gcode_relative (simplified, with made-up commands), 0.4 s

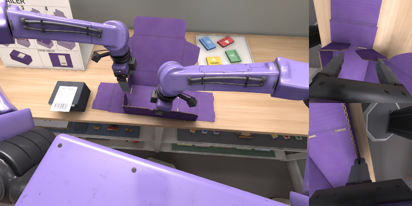R 343 67 923, -8 13 -99, -99 -16 6, 3. L 429 226 953, -3 -5 -100, 99 13 -4, 82. Base. Head 17 63. Camera 107 17 1462, 44 13 -89, 29 -96 0

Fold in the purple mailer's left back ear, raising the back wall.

T1 G91 G1 X0.0 Y0.0 Z0.0 A0.0 B0.0 C0.0 S0.0
T2 G91 G1 X-14.1 Y-3.1 Z-4.3 A0.0 B0.0 C0.0 S81.5
